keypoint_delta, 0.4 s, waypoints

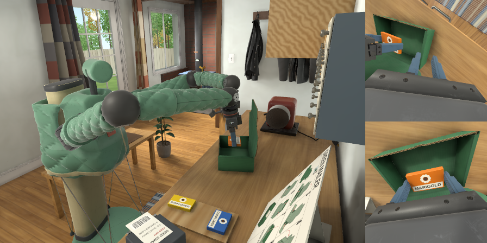R 221 468 1023, 15 99 0, 14 -2 99, 83. L 236 439 1177, -8 91 -41, 16 42 89, 28. Base. Camera 570, -1 34 94, 100 4 0

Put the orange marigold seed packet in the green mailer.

R507548500499499510500500489 L499499500502501501502501501 B500500500
